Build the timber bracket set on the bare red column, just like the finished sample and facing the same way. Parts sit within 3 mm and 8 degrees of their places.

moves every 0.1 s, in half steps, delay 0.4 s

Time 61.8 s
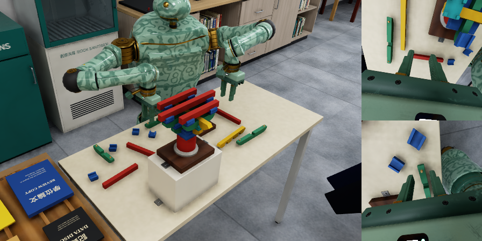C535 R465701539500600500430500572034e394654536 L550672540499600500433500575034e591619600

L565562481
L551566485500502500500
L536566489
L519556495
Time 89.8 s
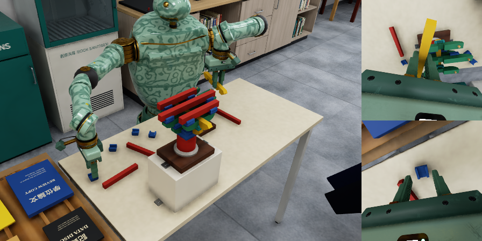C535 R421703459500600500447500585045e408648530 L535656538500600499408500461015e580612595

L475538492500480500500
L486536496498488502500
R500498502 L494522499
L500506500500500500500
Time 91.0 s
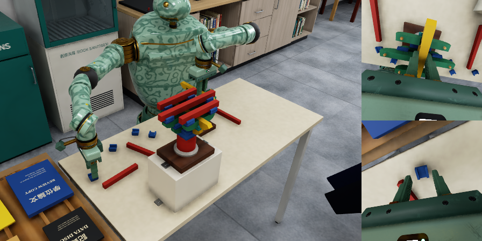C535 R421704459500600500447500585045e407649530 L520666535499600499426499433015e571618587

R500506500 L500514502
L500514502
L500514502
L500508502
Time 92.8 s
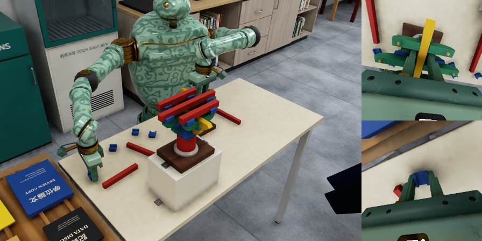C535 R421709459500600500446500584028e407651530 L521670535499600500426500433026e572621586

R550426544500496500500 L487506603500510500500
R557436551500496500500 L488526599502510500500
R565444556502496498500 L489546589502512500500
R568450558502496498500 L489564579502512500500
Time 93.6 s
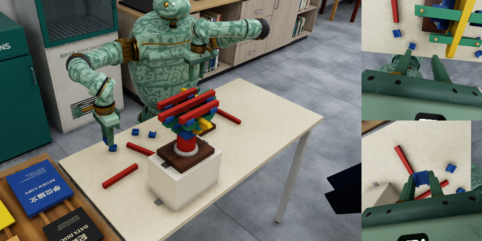C535 R437678473500600499442501582028e401636533 L516666569499600499418499443045e584617595

R576474564 L497586518500510500500
R577478566500496500500 L499572510500506500500
R575482566500496500500 L499554506
R575484566502494498500 L499532504500502500500
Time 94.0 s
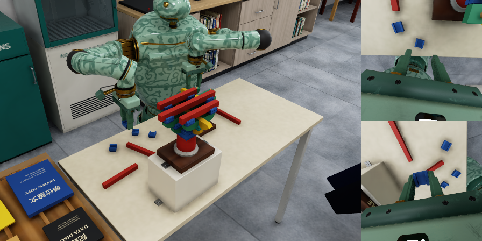C535 R453669486500600499440501580028e403632534 L515685581500600500414500450045e586628591

R577488566 L500512502
R577492566500496500500
R577494566500494500500
R572498563
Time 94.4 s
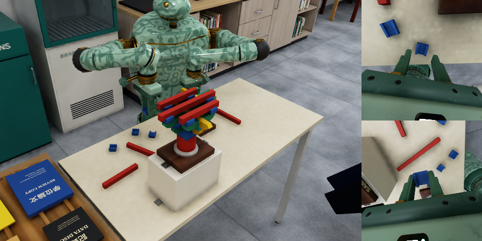C535 R472664501500600499437501577028e412629531 L514703583500600500411500454045e586638588

R564504558500498498500
R552510546500498498500
R538518532
R521514519
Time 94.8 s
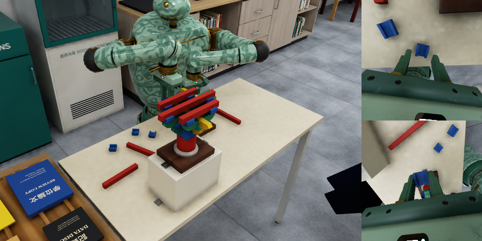C535 R490662515500600499434500575028e424628529 L514704583500600500411500455045e586639588

R507506507
hold
hold
hold
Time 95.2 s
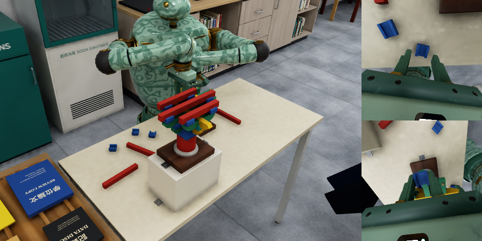C535 R499665524500600499433501575028e431630529 L514704583500600500411500455045e586639588

R500506502
R501512504500498500500
R502512502
R500510502
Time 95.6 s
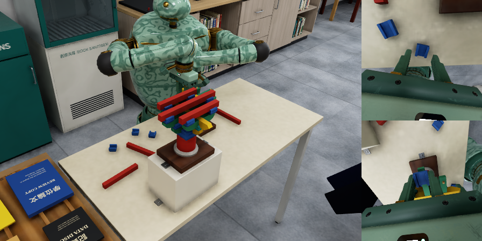C535 R500666524501600500433501574028e432630528 L514704583500600500411500455045e586639588

R500508502
R500506502
hold
hold
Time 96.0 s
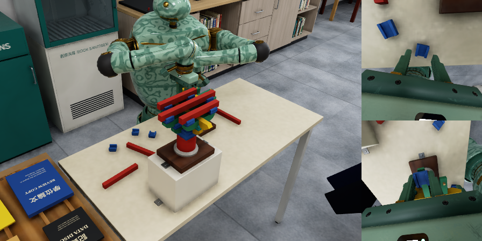C535 R501668525501600500433501574028e432632528 L514704583500600500411500455045e586639588

hold
R500500500500502500511
hold
hold
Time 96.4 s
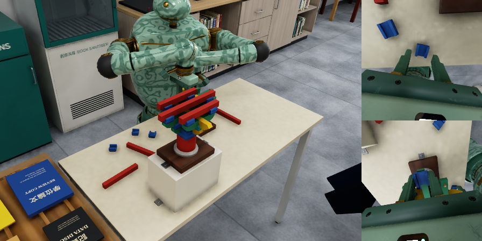C535 R501669525501600500433501574028e432633528 L514704583500600500411500455045e586639588

hold
R498488502
R498468502
R490456501498496500500
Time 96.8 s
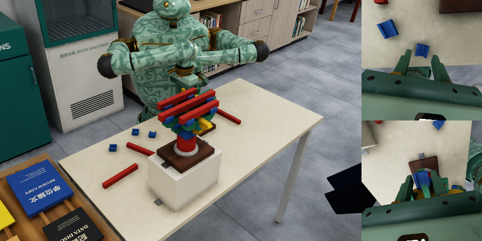C535 R501669525501600500433501574039e432633528 L514704583500600500411500455045e586639588

R470454500500490500497
R448474498500480500500
R428510498500472500500e431512502
R424542495500468502500e423532501
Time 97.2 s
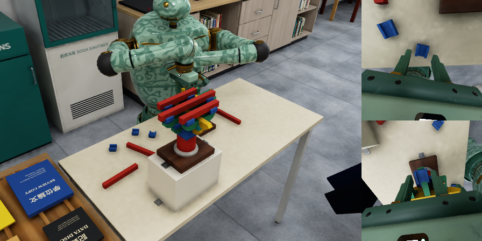C535 R500665525501600500433501574039e432631528 L514704583500600500411500455045e586639588

R430560496502466502500e427540504
R440570497502466502500
R448578498500468500500
R456584498500468500500
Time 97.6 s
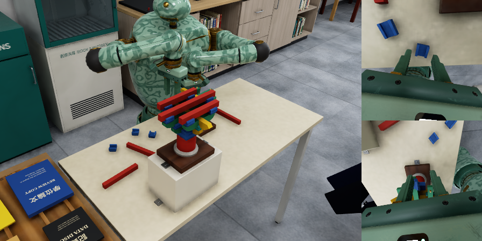C535 R486665524501600499419501559036e417630530 L514704583500600500411500455045e586639588

R464588499502466500500
R474584500502468500500
R484578500500472500500
R490566501498480500500
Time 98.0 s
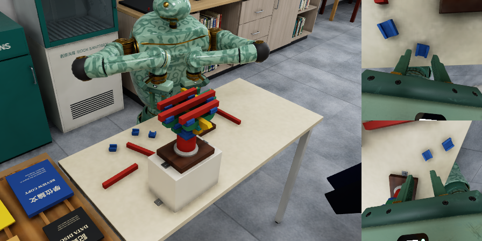C535 R475680523501600499408501540036e407638531 L514704583500600500411500455045e586639588

R494550501500488500500
R498530500
R500512500
hold
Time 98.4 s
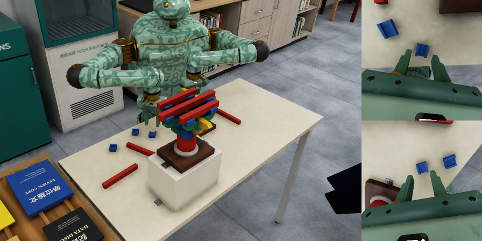C535 R470700523500600500401500516036e399649533 L514704583500600500411500455045e586639588

R500498502
hold
R502506502
R503520505
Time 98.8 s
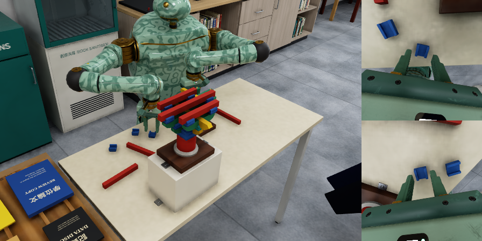C535 R470704523500600500401500514036e399651533 L514704583500600500411500455045e586639588

R503528505
R502528502498500500500
R500520502
R500510502
hold
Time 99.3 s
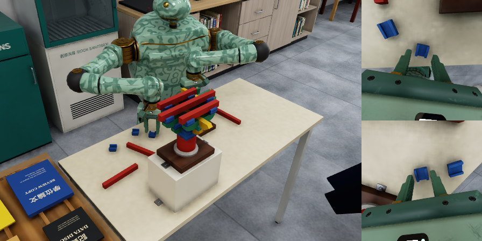C535 R470707524500600500401500514036e399652533 L514704583500600500411500455045e586639588

R500500500
R500500500500500500464
hold
hold
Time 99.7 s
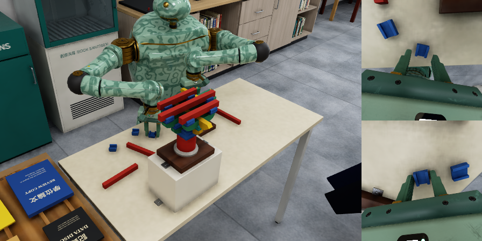C535 R470711524500600500401500514036e399655533 L514704583500600500411500455045e586639588

hold
R500496502
R500480502
R500462500500502500500
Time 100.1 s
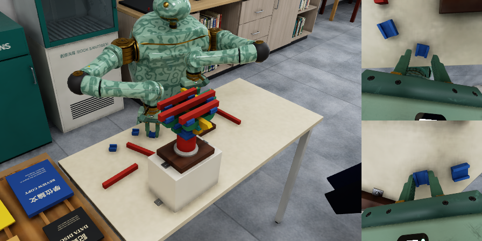C535 R470711524500600500401500514028e400655533 L514704583500600500411500455045e586639588

R500442500500506500500
R505426497500510500500
R513414492500516500500
R520408487500522500500
R529410480500524502500
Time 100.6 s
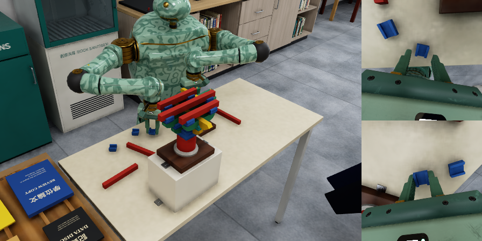C535 R470706524501600499401501515028e399653533 L514704583500600500411500455045e586639588

R536414475500524502500
R545418470500524500500
R551424467500524500500
R557432466500524500500
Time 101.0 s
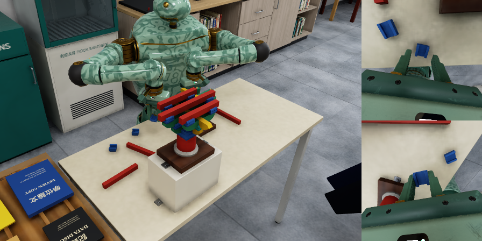C535 R474687521501600499404501529028e403644532 L514704583500600500411500455045e586639588

R566438465498526500500
R576450467498526500500
R580466475498524498500
R580492504498524498500
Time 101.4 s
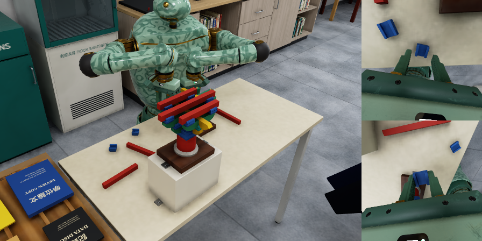C535 R486667513500600500412500548028e419631529 L514704583500600500411500455045e586639588

R576514533496524499500
R561524553498520500500
R544524561500516498500
R527522552500510498500
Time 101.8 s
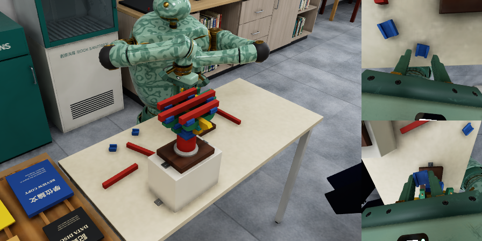C535 R501659507500600501422500563028e434625530 L514704583500600500411500455045e586639588

R517514537500506500500
R509506520
hold
R500500502
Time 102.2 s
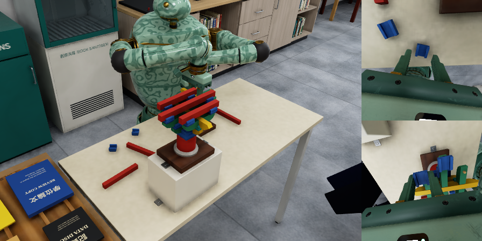C535 R513665519501600499432501574028e445630530 L514704583500600500411500455045e586639588

hold
L500502500
R500504500 L500516498
R500510500 L501528496
R500512500 L500530498
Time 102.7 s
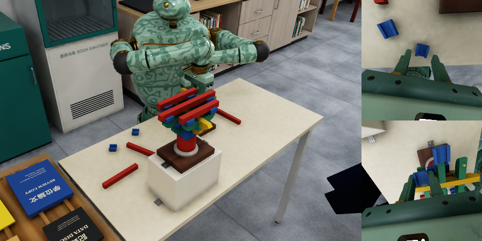C535 R515666522500600499433501574028e447630530 L514704583500600500411500455045e586639588

R500508502 L500524500
R500506502 L500514502
R500506502 L500506500
L500502500
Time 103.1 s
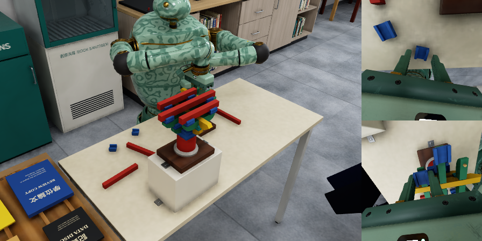C535 R515667522500600499433501574028e447631530 L514707583500600500411500455045e586641588

hold
hold
R500500500500500500511 L500500502500500500460
L500500500500500500460
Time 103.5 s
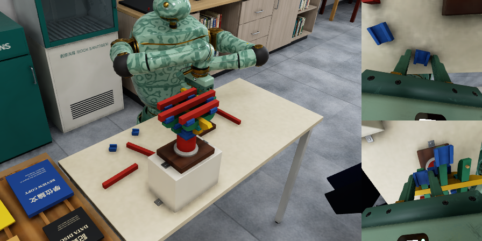C535 R515669522500600499433501574028e446633529 L515711582500600500411500455045e585643587

L500498500500500500460
L500498502500500500490
R500494502 L500496502500500500490
R500478502 L500482500500500500490
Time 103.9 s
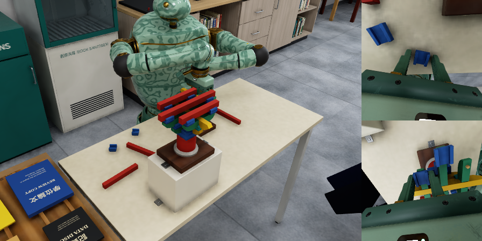C535 R515669522500600499433501574040e446633529 L515711582500600500411500455043e585643587

R494462501500500500506 L500464500
R471456494500502500500 L500444502500508500500
R441460485500508500500 L500430498500518500500
R416476478500514500500 L501428496500528500500
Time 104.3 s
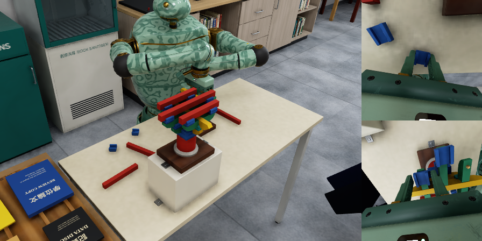C535 R515669522500600499433501574039e447632529 L515711582500600500411500455028e586643587

R403492472500518500500 L501430494500534500500
R397504471500522500500 L504432488500534498500
R397512473500524500500 L506434487500534498500
R397518473502522502500 L509434483500534500500
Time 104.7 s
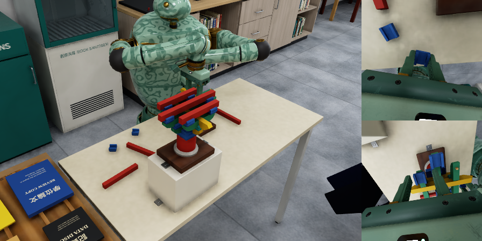C535 R509661520500600499435501576045e441627530 L515699582500600499408499461028e586636589

R397524473502522502500 L511436477500534500500
R399530473500522502500 L512440471500536500500
R401536473500522502500 L513442468500536500500
R405540474500522500500 L518448462500534500500
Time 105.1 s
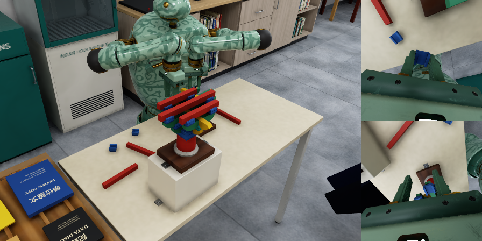C535 R486661514501600499448501586045e420629530 L516684580500600499401500486028e587625593

R407546474500524500500 L520454456500534500500
R411554475500524502500 L521460451498536500500
R416560478502522502500 L522468445498536500500
R424570479500522502500 L524478443498534498500
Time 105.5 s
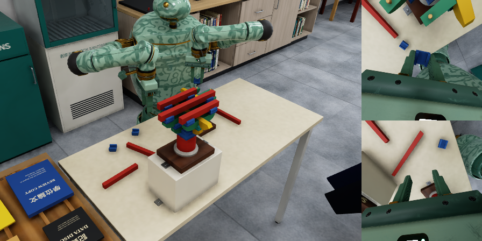C535 R464668508501600500463501593045e401634534 L518670574499600500401500514028e587617597

R434578482500522502500 L525484441498534498500
R451580489500518500500 L527492439498536500500
R469576491500514500500 L527502439498536500500
R482562495500508500500 L527512441498532500500
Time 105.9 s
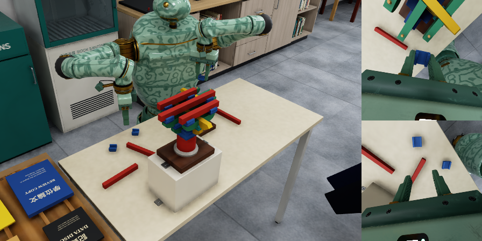C535 R442682502501600500482500598045e384644543 L524661561499600500409499543028e585611599

R492546499498504500500 L522518447498528500500
R498524502 L518524460500518500500
L512526475500510500500
L506516489
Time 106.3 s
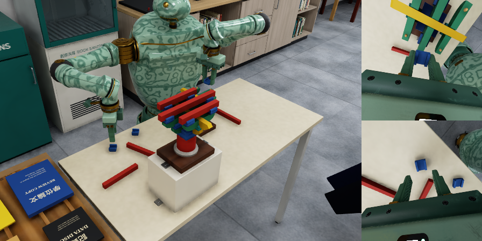C535 R433698500500600500495500600045e379650546 L529660549499600500422500563028e583611597

hold
hold
hold
R500514502500502500500 L498504500
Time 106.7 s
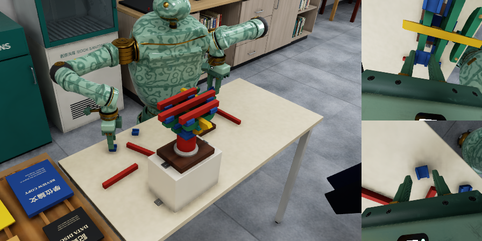C535 R432704500500600500496500600045e378652547 L533665540499600500432499574028e581615594

R499530504 L498508500498498500500
R499532504 L498510502
R502524502 L500508502
R502514502 L500508502500502500500
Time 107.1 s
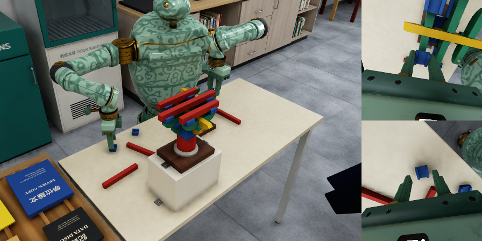C535 R432704500500600500496500600045e378652547 L533665539499600499433500574028e581615594

R500506500 L500508500
R498502500
L500500502
hold
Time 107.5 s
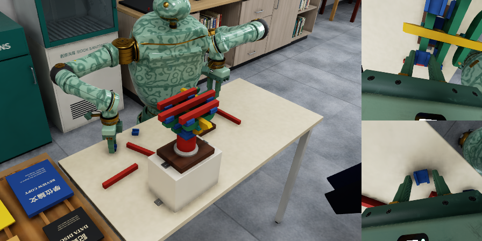C535 R432710500500600500497500600045e378654547 L533667539499600498432501573028e581616593

hold
R500500502500500500460 L500498502500500500511
R500500502500500500460
R500498502500500500466
hold
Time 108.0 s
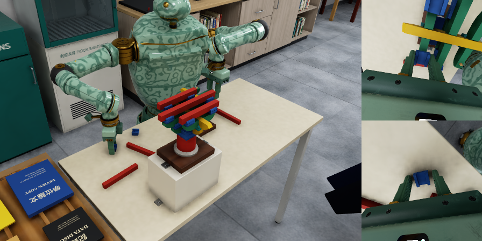C535 R432711500500600500497500600045e378654547 L533669539499600499433501574028e582617593

R500496500 L500496500
R500482500 L500480500
R502462502 L503464505500500500506
R503440505500496500500 L517464519500496500500
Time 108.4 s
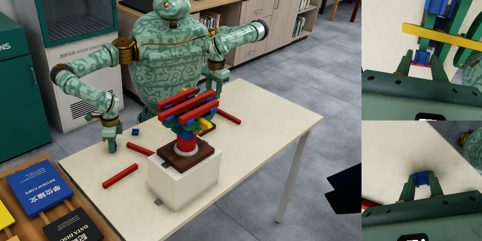C535 R432711500500600500497500600028e378654547 L533669539499600499433500574039e582617593

R509424507500492500500 L536478533500490500500
R522414513500486502500 L550496544500486500500
R534412519502480502500 L557512551500484500500
R546416529502478500500 L559526551500482500500
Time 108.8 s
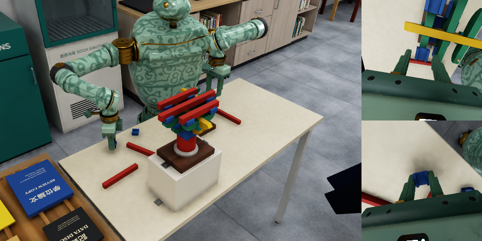C535 R432706500500600500497500600028e378653547 L534664540499600499432500574045e581615594

R556424534500478500500 L554534548502482500500
R563434537500478500500 L545540541502484500500
R569442542502478500500 L534544531502486500500
R574450545500478500500 L521540521502490500500
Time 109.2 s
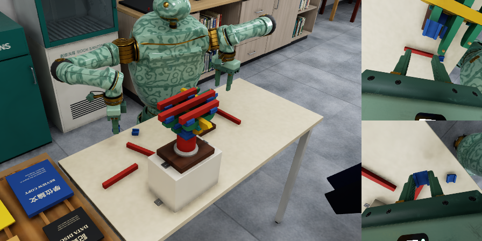C535 R438687503500600500484500599028e381648545 L545664549499600498424501566045e591614603

R578456548500478498500 L510532512
R578462550500478498500 L503518505500498498500
R580468550500478498500 L500504502
R582476550502476498500 L498498502500500500500
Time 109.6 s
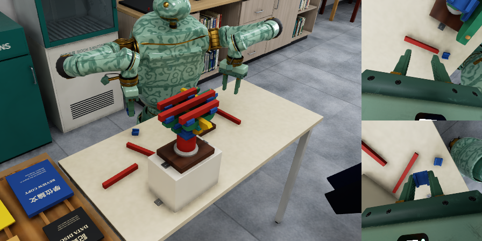C535 R452673512500600500468500595028e389641539 L554673557499600499417500556045e602620611

R584480551500476498500
R585486553500478500500
R583490553500478500500
R578498548500482498500
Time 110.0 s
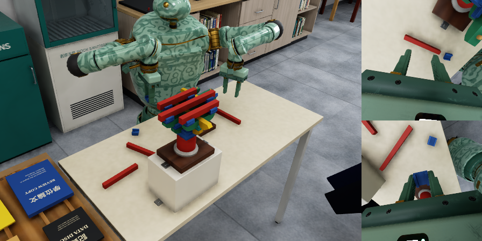C535 R470665522500600499452501588028e402635533 L555677558500600499416500555045e603622612

R567506542500486498500
R548514529500490498500
R532518519
R515512510
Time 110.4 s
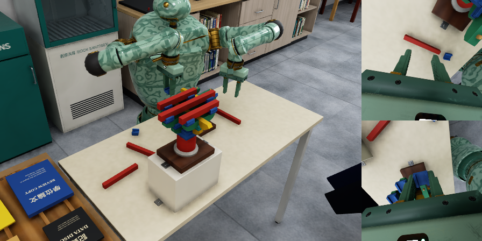C535 R489663533500600499437500578028e420632529 L555677558499600499416500555045e603622612

hold
hold
hold
R500506500
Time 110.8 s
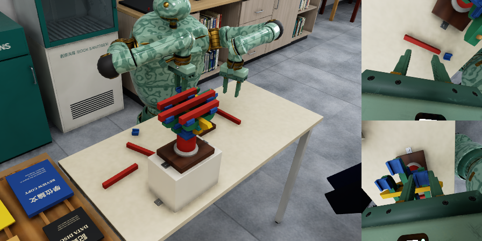C535 R499666539500600499433501574028e432633528 L555677558499600499416500555045e603622612

R500512500
R500512502
R500508502
R500508500
R498508500
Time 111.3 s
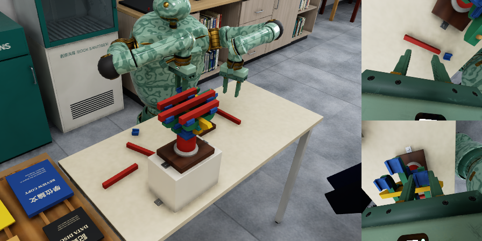C535 R499667539500600500433501574028e432635527 L555677558499600499416500555045e603622612

hold
hold
R500498502
hold
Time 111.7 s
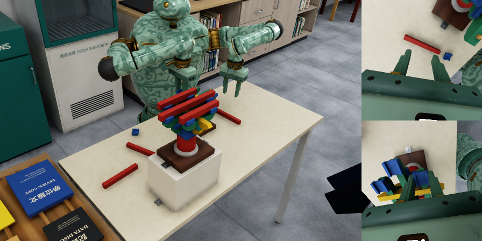C535 R499669539501600499433501574028e432636527 L555677558499600499416500555045e603622612

hold
hold
hold
hold
